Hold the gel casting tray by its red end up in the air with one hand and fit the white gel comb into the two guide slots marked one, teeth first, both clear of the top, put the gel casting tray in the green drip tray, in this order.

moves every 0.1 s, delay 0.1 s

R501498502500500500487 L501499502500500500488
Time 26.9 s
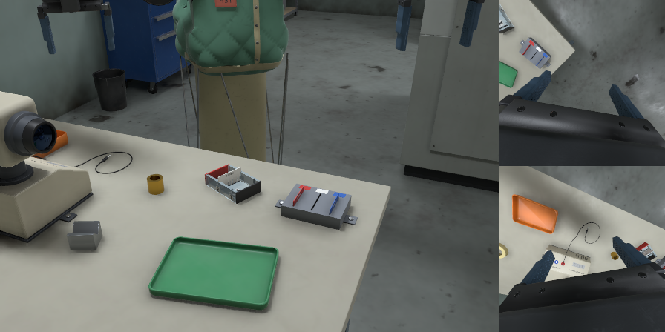C529 R411566494500600500598500518110e323477581 L579555452500600500598500518110e641517562

R503499500500497500500 L496499502499501500500
R506500498499494499481 L489498503498503501476
R512501495499487498500 L477499505497506501500
R520503492499480496487 L463501507495510502489
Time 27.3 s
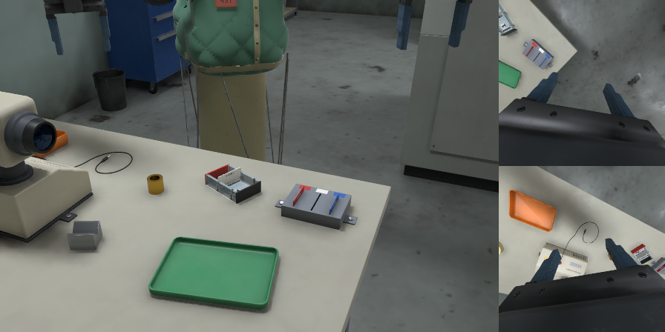C529 R412566493501600499597499525085e323478580 L576555453499600498599501515086e641517562

R525505488498475495500 L453504507494512502500
R526506487498472495487 L450507508493513502488
R526505488498472495500 L451509509493513503500e489508487
R527504489498472494488 L452512509493513503488e489509487
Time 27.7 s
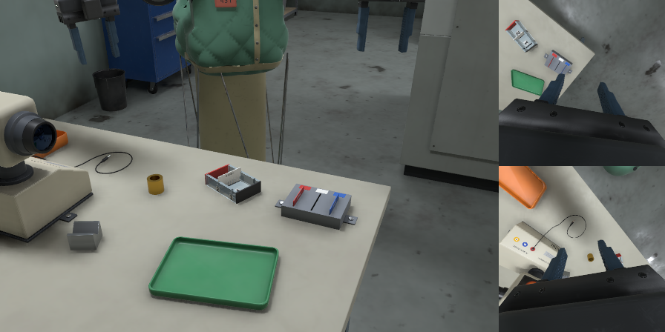C529 R424570486509600500577493564059e327481569 L552558456495599488600504494063e638520558

R527504489498472494500 L452515509493513503500e488511486
R527505488498472495487 L452519509493514503488e487514485
R527505488498472495500 L454522508493514503500
R527505489498472494487 L456524508493513503489
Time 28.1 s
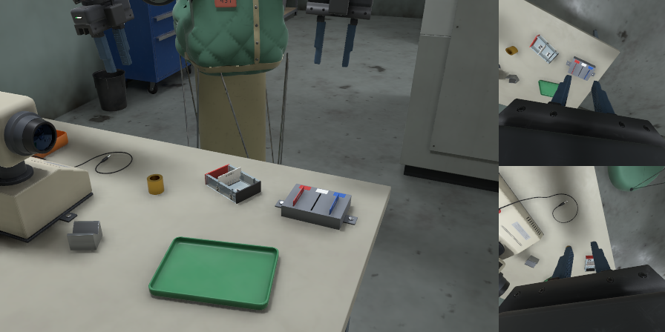C529 R435572481516599503542490590034e332485558 L532567459488597480596506473039e634524553

R526504488498472494500 L458527508493513503500
R526504489498472494500 L459528507493513503497
R526504489498472495500 L460531507493513503500
R526505489498472495500 L462533508493513503500
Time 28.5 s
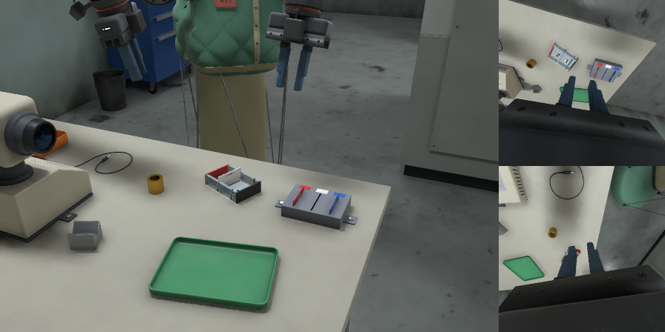C529 R445575476522597508505491599021e337488551 L515578462481595474590506457025e630530549

R526505489498473494500 L465534507493513503500e486525487
R526505489498472494497 L465537507492514503500e486525488
R524505489498472495500 L467537506492513502500e487528489
R524505490498474495500 L470537507493512502500e487530489
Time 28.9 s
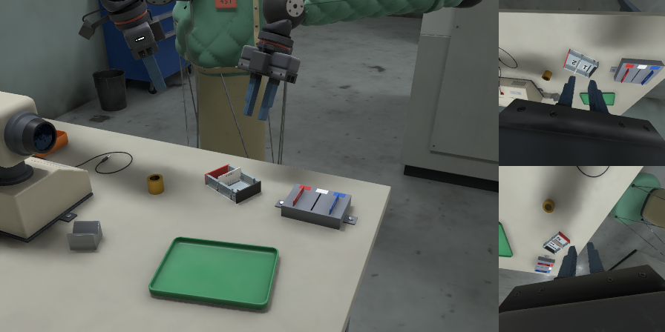C529 R456578470524596516463494593021e345493540 L499594464471591469579504439025e626539545

R521503492498478495500 L475531506494511503500
R517503494499481496500 L481527505495509502500
R512500496499487498500 L487516503497506501500
R507500499499493499500 L493508503498503501500
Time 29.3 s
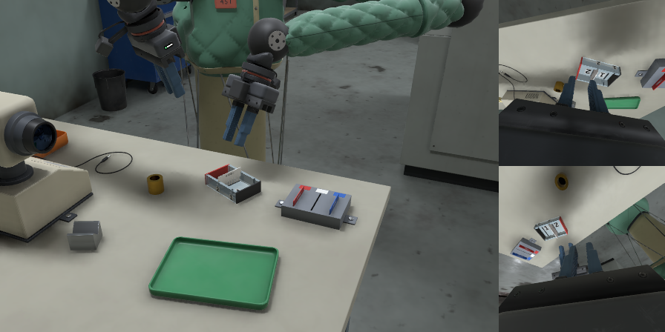C529 R464580466524594522436499576018e352498531 L489608466464587467569500428025e622549542

R503499500 L498503502
hold
hold
hold
hold
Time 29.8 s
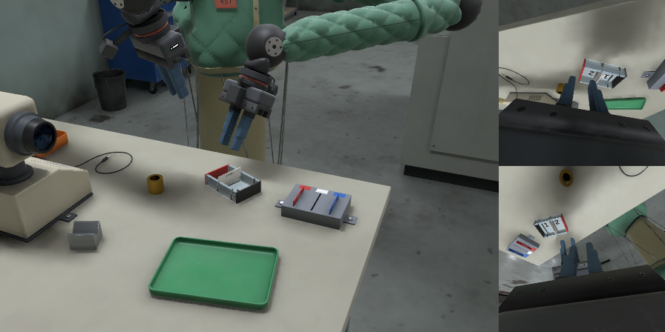C529 R465580465524594522433500574018e354499530 L488610466463587466568500427025e621551541

hold
R501497503 L501497502
L501497502500501500500
hold
R501498501
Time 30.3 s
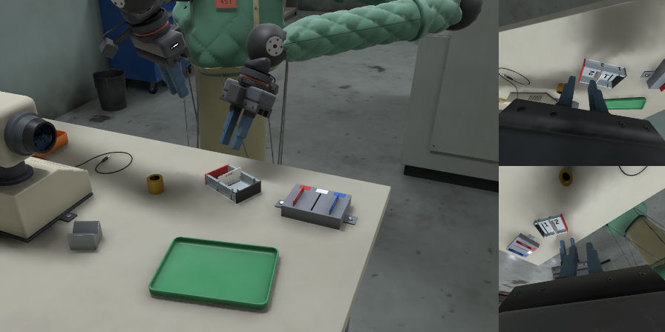C529 R465580466524594522433500574018e354498530 L488609466463587466567500426025e621551541

hold
L500500501
L498504499
L496510497
L493517494
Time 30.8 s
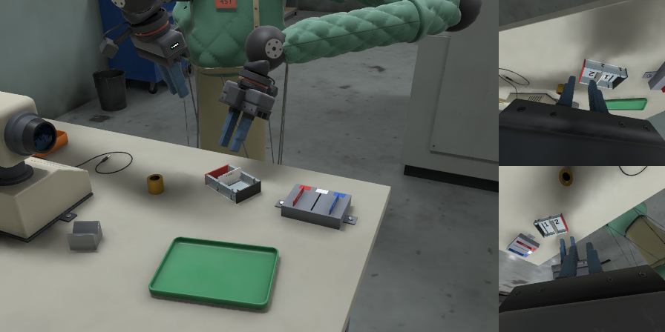C529 R465580466524594522433500574018e354498530 L487611466463587467567500426025e620552541

L491521492
L491521493
L493516495
L495509497
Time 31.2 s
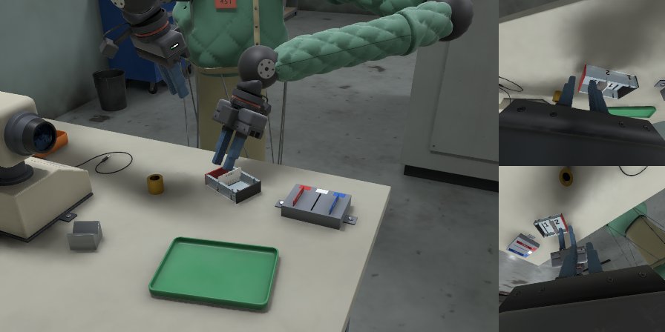C529 R465580465524594522433500574018e354498530 L483621462463587467567500426025e615558538

L498504499
hold
hold
L500498501500500500475
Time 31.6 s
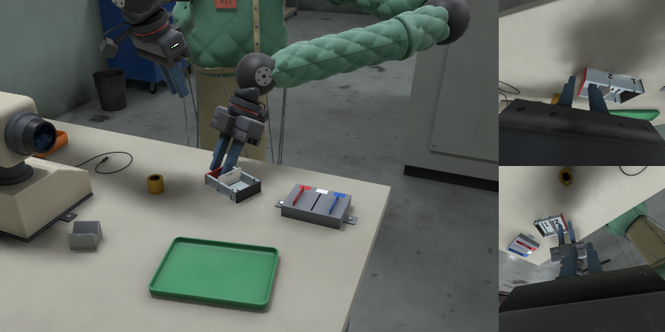C529 R465580466524594522433500574018e354498530 L482623461463587467567500426025e614559538

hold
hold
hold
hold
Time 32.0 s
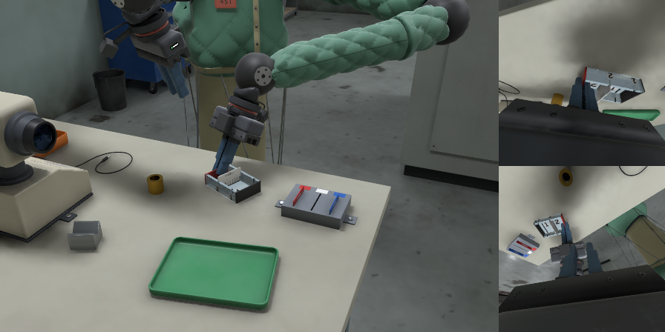C529 R465580466524594522433500574018e354498530 L482623461463587467567500426002e614559538

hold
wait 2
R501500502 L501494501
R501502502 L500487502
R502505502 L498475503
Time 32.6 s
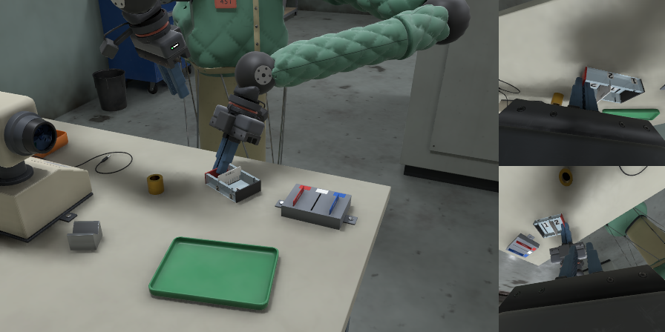C529 R465580466524594522433500574018e354499530 L482620461463587467567500426003e614558538

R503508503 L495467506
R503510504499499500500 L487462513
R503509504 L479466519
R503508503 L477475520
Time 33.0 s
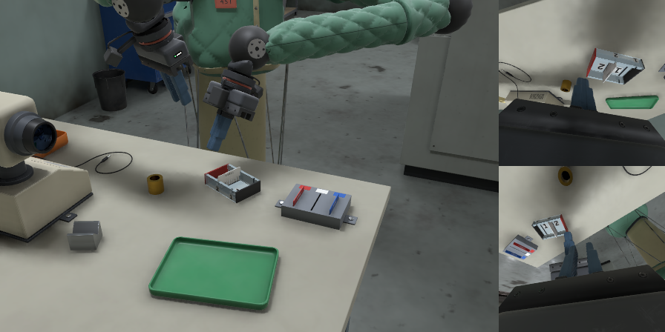C529 R466584466524595522432500573018e354499529 L478608465463587467567500426000e613552537

L487489512
hold
hold
L511502500500500500514
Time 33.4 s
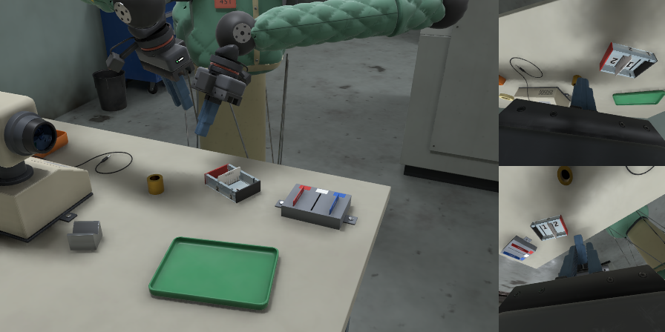C529 R467586467524595522432500573018e355500528 L473604469463587467567500426000e610549535

L520506499500500500525
L528510498
R501499502 L532511497
L524508498
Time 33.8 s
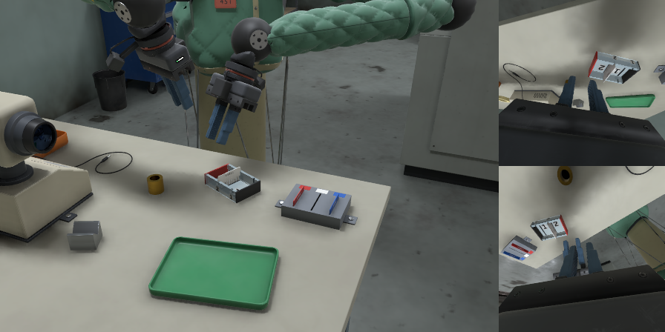C529 R466586467524595522432500573018e355500528 L484608467463587467567500426025e618551540

L515504499
R500498501 L506501500
L502499500499500500500
R500498501
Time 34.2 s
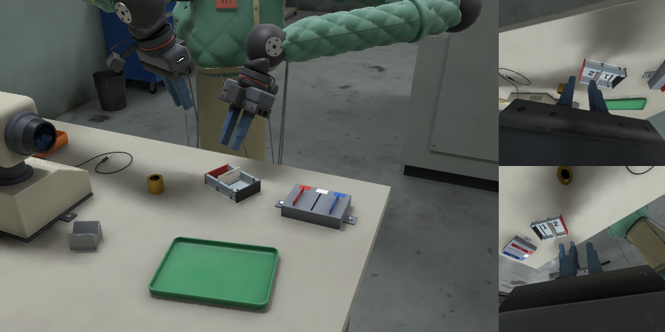C529 R466586467524595522432500573018e354500528 L487610467463587466567500426025e621552541

hold
L501499501
L498503499
L495509497
L493516494
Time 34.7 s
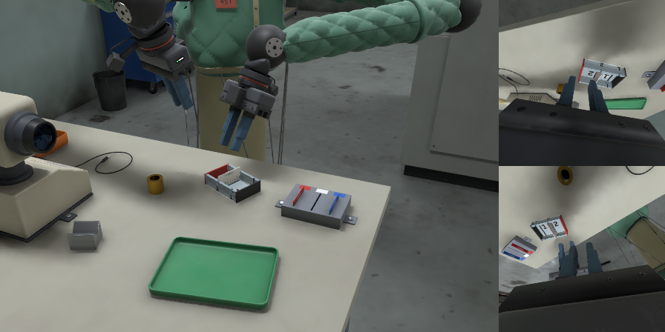C529 R466586467524595522432500573018e355500528 L487611466463587466567500426025e620554541

L491521492501499500500
L491521493
L493517494
L496510497
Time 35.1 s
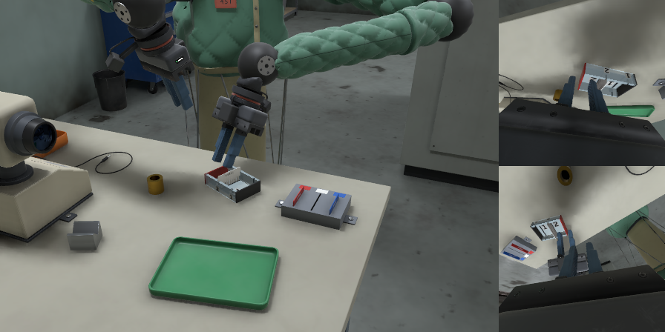C529 R466586467524595522432500573018e355500528 L483620462463587467568501427025e615559538

L498505499
R501498502
hold
L500498501499500500475
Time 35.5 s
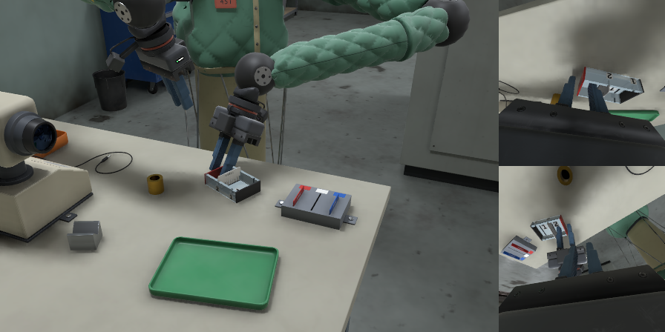C529 R466586467524595522432500573018e355500528 L482623461463587467568500427025e614560538

hold
hold
hold
hold
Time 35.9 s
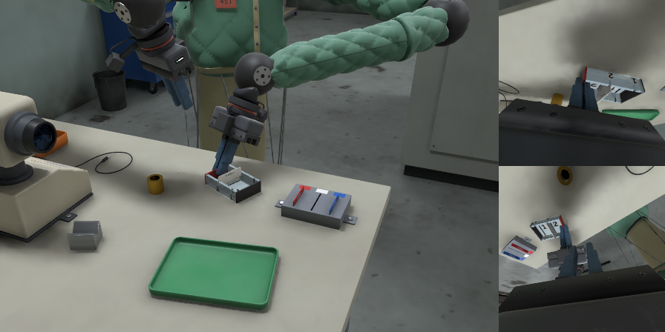C529 R466586467524595522432500573018e355500528 L482623461463587466568500427002e614560538

hold
L501493502
R500497501 L500486502
R500497502 L498475503
L495467506
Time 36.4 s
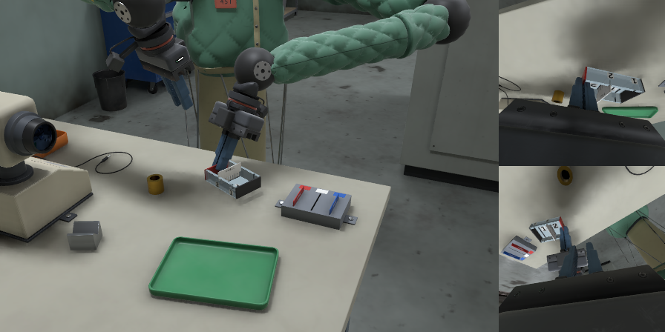C529 R466586467524595522432500573018e354500529 L481617462463587466568500427002e614557537

R501501503 L487464513
R502503503500501500500 L478464520500501500500
R502505503 L472473525
R502504503 L470481527
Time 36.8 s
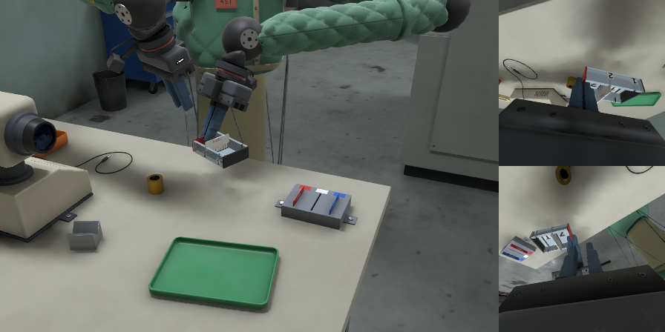C529 R466587467524595522433500574018e354500529 L475604468463587466567500426002e612551536

R502503502 L473489525e482494489
R502501502 L480492518
R502500502 L487494513
L495496507
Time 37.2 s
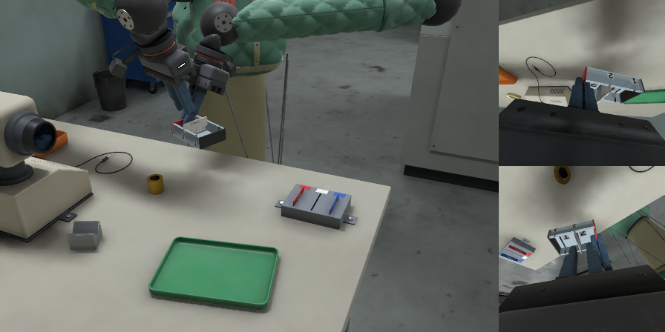C529 R467589468524595522433500574018e355501528 L464600477463587466567500426002e605546532

R501499501 L499498504
hold
hold
L500498501
hold
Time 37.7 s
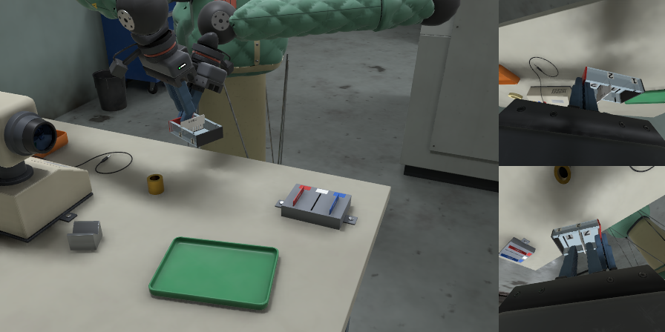C529 R467589468524595522433500574018e355501528 L463600478463587467567500426002e604546532

hold
R502503503
R502507504
R503511504501500501500
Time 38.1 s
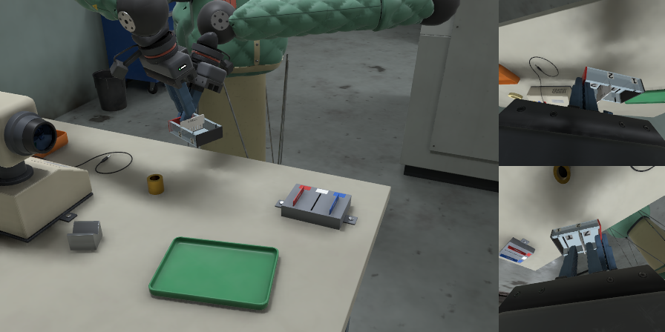C529 R467591468524595522433500574018e355502528 L463600478463587467567500426002e604546532

R503511504
R503508503e509503492
R502504503e509499494
Re508499495
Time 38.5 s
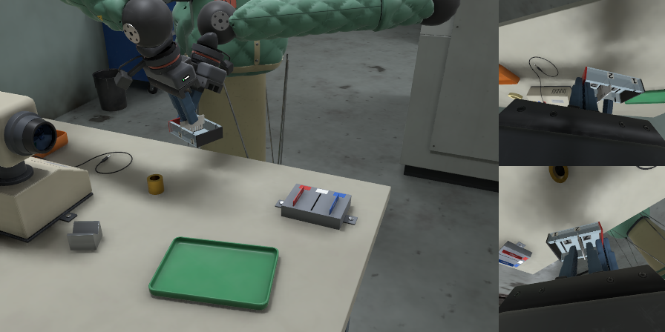C529 R468595469524595522433499574018e356502526 L463600478463587467567500426002e604546532

hold
hold
R501499501500500500482
hold
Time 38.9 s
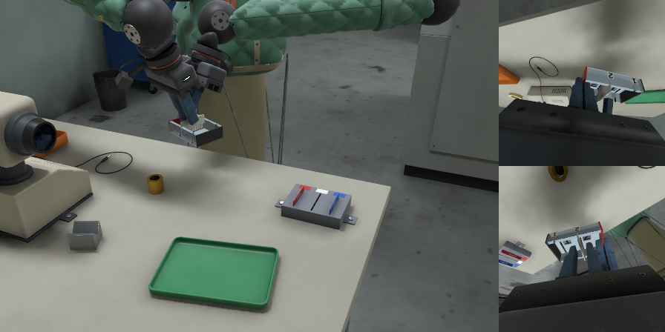C529 R468596469524594523433499574012e357501526 L463600478463587467567500426002e604546532

hold
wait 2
R500498501
hold
hold
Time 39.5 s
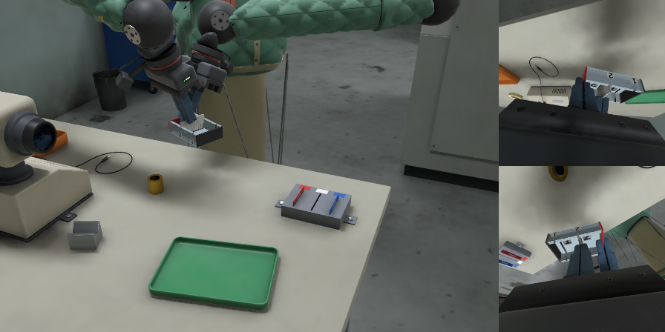C529 R468596469524594523433499574000e357501526 L463600478463587467567500426002e604546532

R501494501
R501489501
R501486502
R501486501
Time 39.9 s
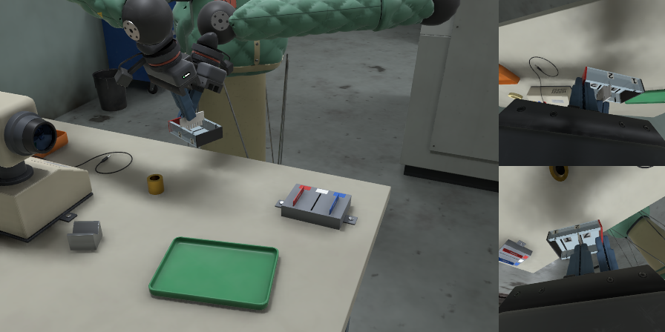C529 R468592469524594522433499574000e357500527 L463600478463587467567500426002e604546532

R504488498
R508490494
R513494489
R515497486499501500500
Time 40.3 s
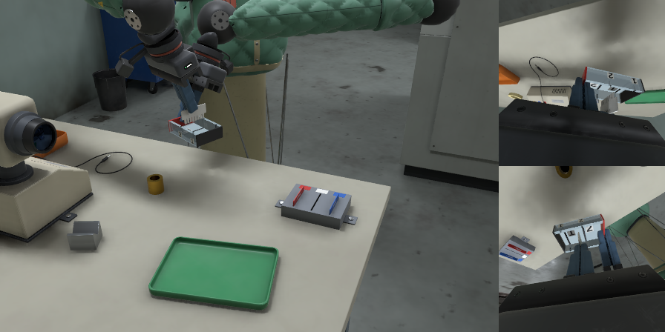C529 R470589467524594523433499574000e358498527 L463600478463587467567500426002e604546532

R513500487
R509500491
R505500496
R502501501
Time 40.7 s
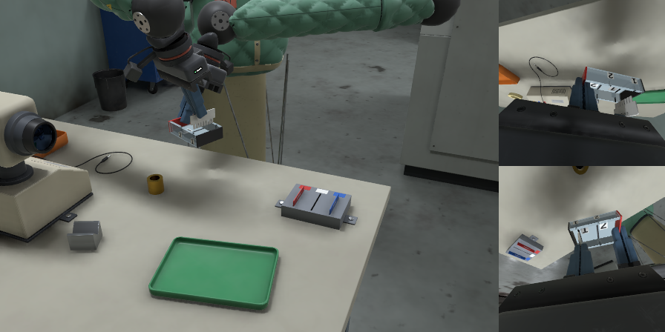C529 R475589461524595522433500575000e365499523 L463600478463587467567500426002e604546532

R501501502
hold
R501499501
hold
R501499501
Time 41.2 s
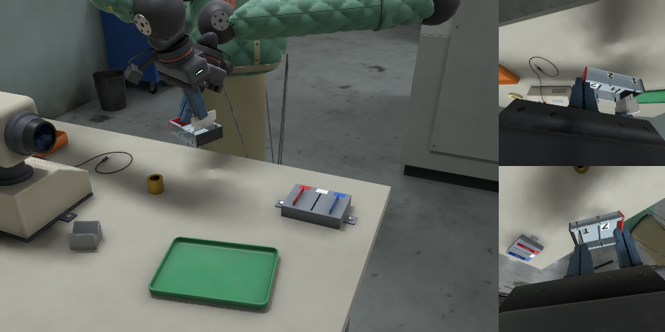C529 R475590461524595522433500575000e365499522 L463600478463587467567500426002e604546532

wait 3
R501500502
R501502502501499500500
R501504501
R501503501500500500500
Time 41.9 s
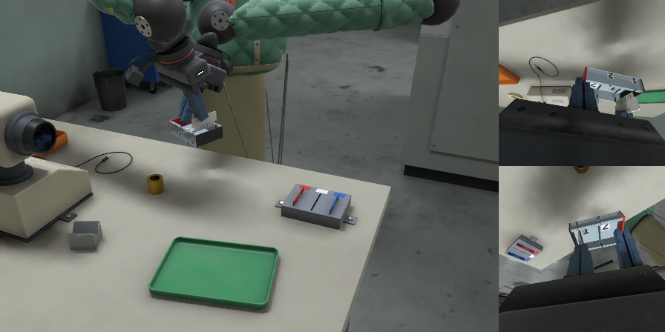C529 R475591462524594523433499574000e365500522 L463600478463587467567500426002e604546532

R501503501
R500502502
R500503502
R501503501
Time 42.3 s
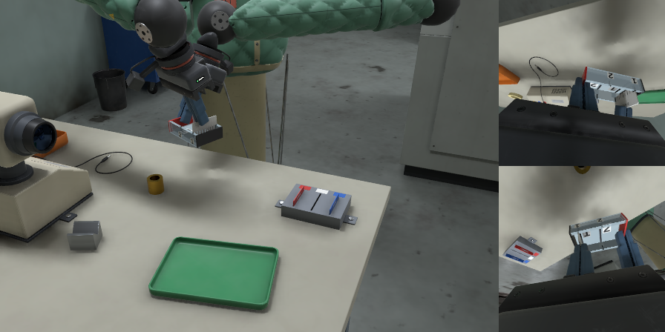C529 R475593462524594522433499574000e365501522 L463600478463587467567500426002e604546532

R501503501
R501503501
R500502502
R500501502
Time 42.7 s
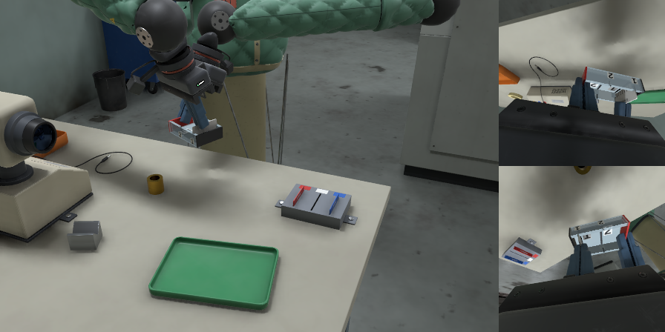C529 R476596462524594523433499574000e365501521 L463600478463587467567500426002e604546532

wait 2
R501498501
hold
R501499501500500500516
hold
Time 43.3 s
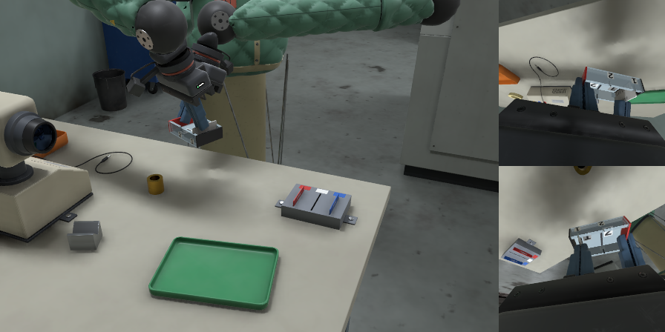C529 R475596462524594522433499574000e366502521 L463600478463587467567500426002e604546532

hold
hold
R500497501
R499491500
R497483498
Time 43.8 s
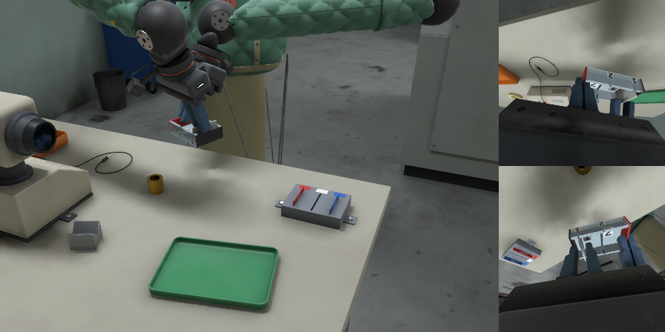C529 R475596461524594523433499574017e365502521 L463600478463587467567500426002e604546532

R491472496 L501498496500499500500
R483465496 L502498489500497500500
R470469499 L504499478500495500500
R459478504 L506500467499492500500
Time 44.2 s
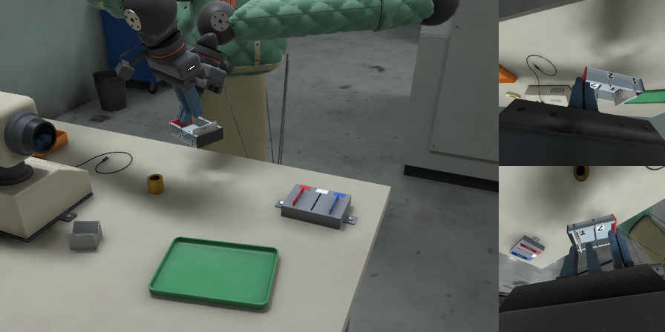C529 R469584459524594522433500574017e359498527 L463600474464587466569500428002e602546531

R454487508 L507500457499490500500
R453491509 L508499452499489500500
R453493510e477496520 L509499450499488500500
R454492510e479494521 L509499449499488500500
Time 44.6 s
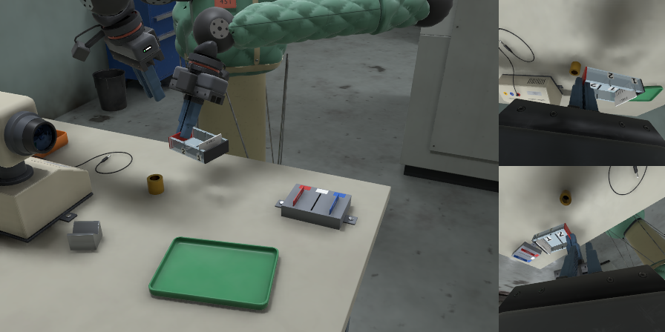C529 R452580462524594522433500574017e347499535 L465601457469587461578500437002e598546529

R459492509e480502517 L509499450499488500500
R466494508 L509499450499488500500
R478495505 L509499449499488500500
R488497503 L509499449499488500500
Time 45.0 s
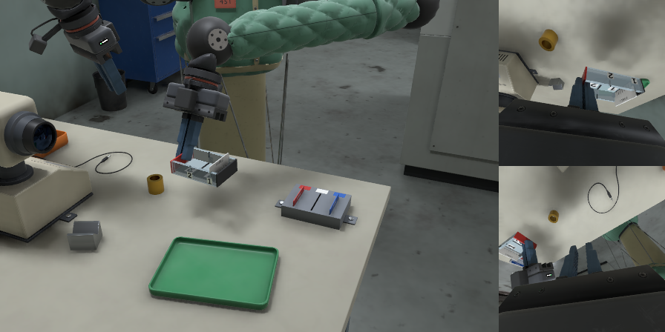C529 R432577466525594522433500574017e335498547 L469601432477587456589500454002e586547525

L509499451499489500500
R500498502 L509500450499488500500
L509501452499488500500
R500498502 L508504453499489499500
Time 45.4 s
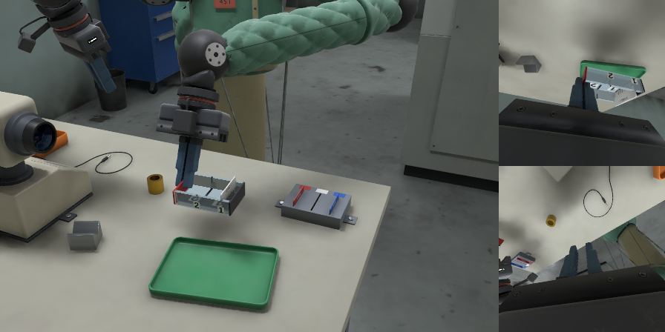C529 R430577466524594523433499574017e334498547 L472603410485587453595500470002e572548522

L507514458499492499500
L505524467498495500500
L505527480498497500500
L503523492
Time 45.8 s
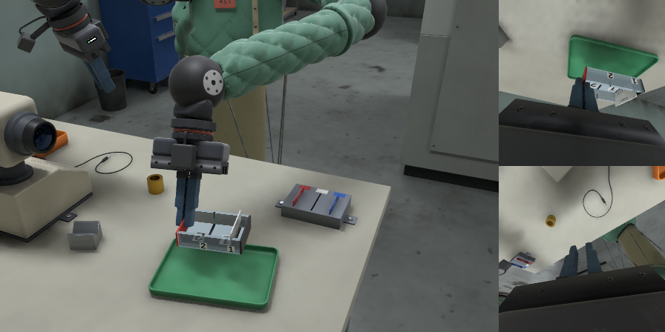C529 R430577466524594523433500574017e334498547 L474611392490587452598500481002e558553520

L501515499
L501507501
R501498502 L501501502
hold
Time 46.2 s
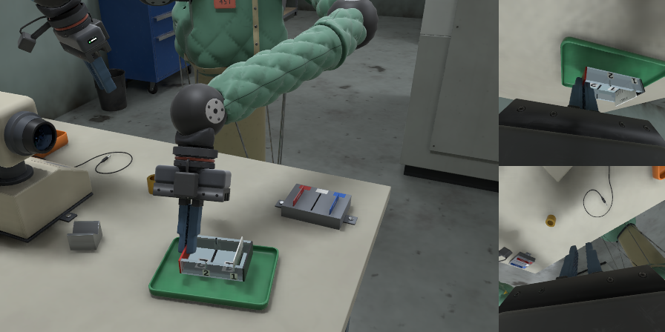C529 R430577466524594522433499574017e334498547 L475618391491587451598500481002e556556520

hold
hold
L501501501
L501504501
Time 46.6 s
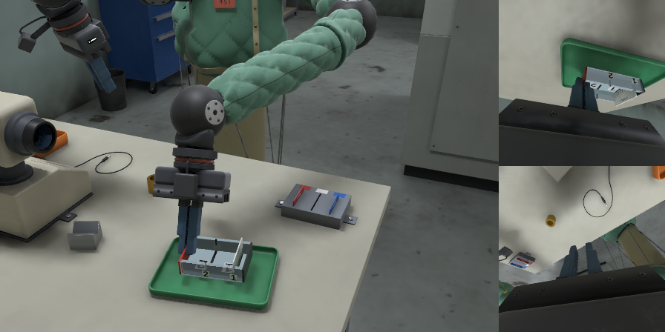C529 R430577466524594523433499574017e334498547 L475618391491587451598500481002e556557520

L501506502
L501505502501500500500
L501502502
L500500502
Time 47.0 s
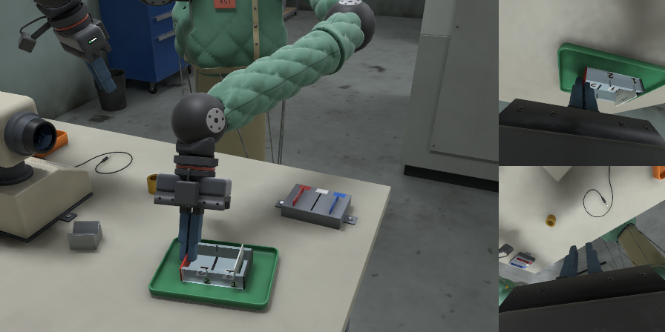C529 R430577466524594523433499574017e334498547 L475621391491587452598500481002e555558520

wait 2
L501498502
hold
L501498502500500500517
hold
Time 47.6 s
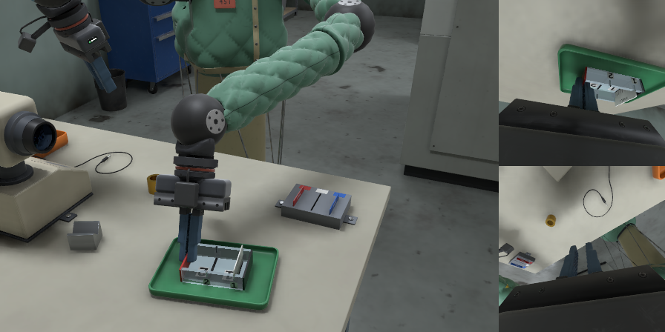C529 R430577466524594523433499574017e334498547 L475622391491587452598500481006e555558520

hold
hold
L501497502
L501491504
L502482507
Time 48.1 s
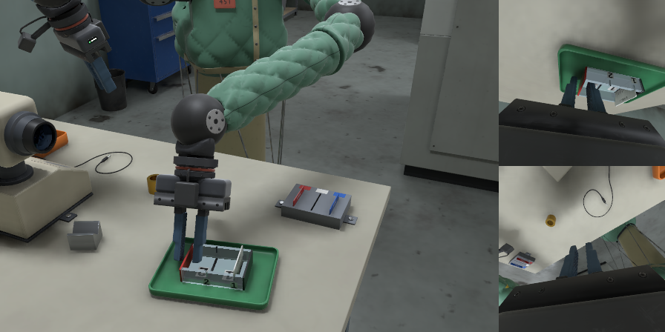C529 R430577466524594523433499574017e334498547 L475621391491587452598500481019e556558520

L503466510
L503452511
L501446510
L501450507
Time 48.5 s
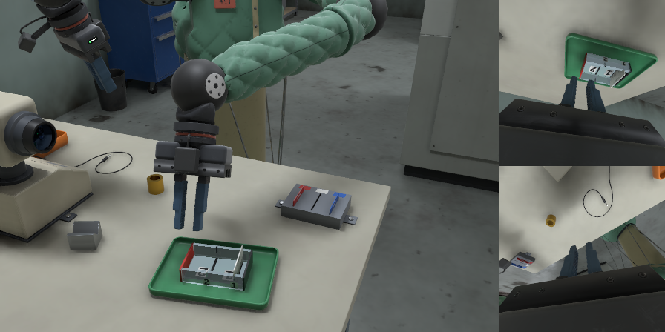C529 R430577466524594522433499574017e334498547 L475603395491587452598500481019e562548520

L501464504
L501481502
L501491502
hold
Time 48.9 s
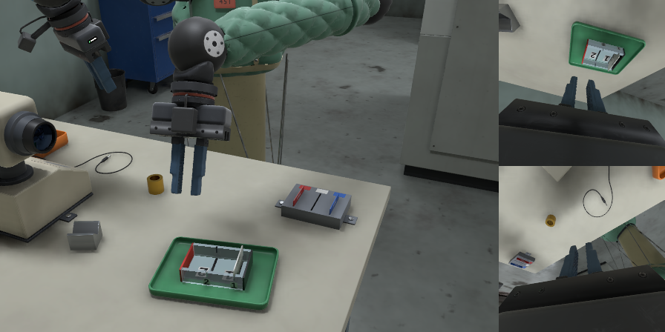C529 R430577466524594523433499574017e334498547 L475593396491587452598500481019e563542520

hold
hold
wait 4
L500498502
hold
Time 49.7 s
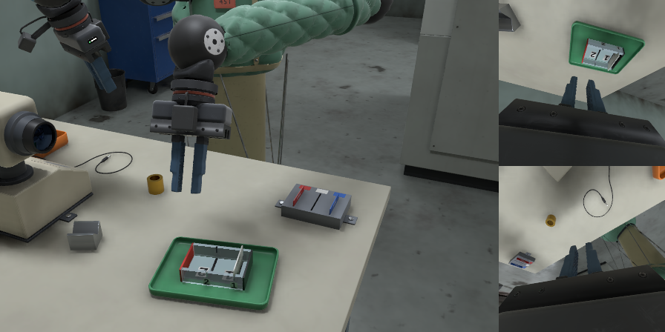C529 R430577466524594523433499574017e334498547 L476593396491587452598500481019e563542520

hold
hold
hold
hold
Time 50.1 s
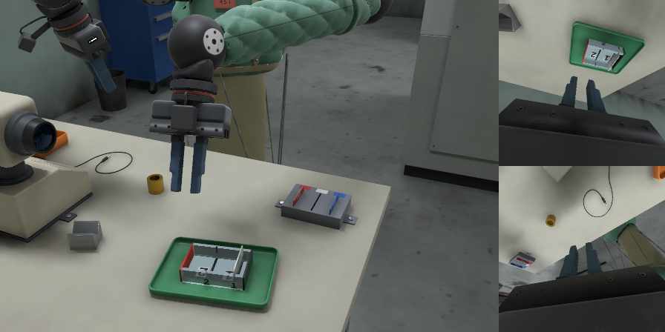C529 R430577466524594523433499574017e334498547 L475593396491587452598500481019e563542520

hold
hold
hold
hold
